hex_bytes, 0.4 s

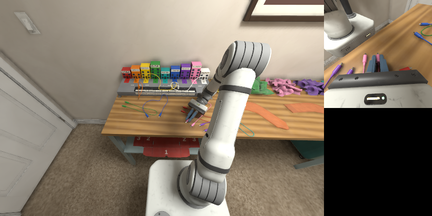R 167 562 389, -59 55 -60, -71 0 70, 10. Base. Camera 578, 0 76 65, 100 0 0

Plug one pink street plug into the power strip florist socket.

9DB9C962B7EB66684EFFF800800800
